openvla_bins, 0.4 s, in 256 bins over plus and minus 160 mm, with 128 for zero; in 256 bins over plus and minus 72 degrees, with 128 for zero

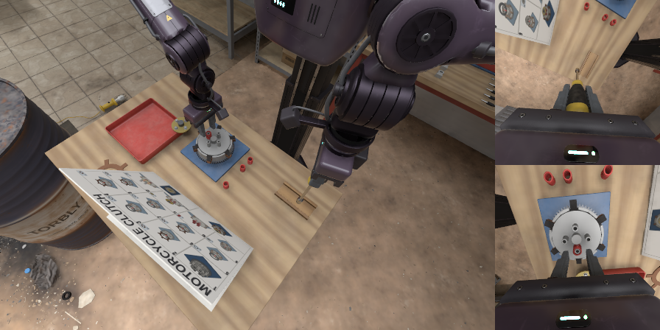R -130 -118 725, -4 47 88, -65 65 -38, 33. L 142 18 448, -3 47 88, 35 -82 45, 29. Base. Camera 1539, 4 -47 -88

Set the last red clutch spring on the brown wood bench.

127 135 141 128 128 128 76 128 128 128 128 128 128 1 128 128 128
